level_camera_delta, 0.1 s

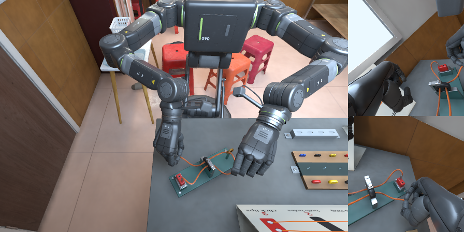R 1 546 241, 23 96 -13, -45 -1 -89, 0, tips 18 39 106, 19 52 108, 7 44 67, -10 41 59, -22 40 53. L 151 466 172, -25 90 -37, 51 44 73, 6, tips 17 -32 107, 18 -62 108, 6 -43 74, -10 -40 66, -21 -39 60. Base. Camera 593, -2 80 60, 100 2 0

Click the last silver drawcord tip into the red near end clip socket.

R493489494492494481500t501504498i500496497m500500500r500500500l500500500 L500500500500500500501t500500500i500500500m500500500r500499499l500500500 B500500500
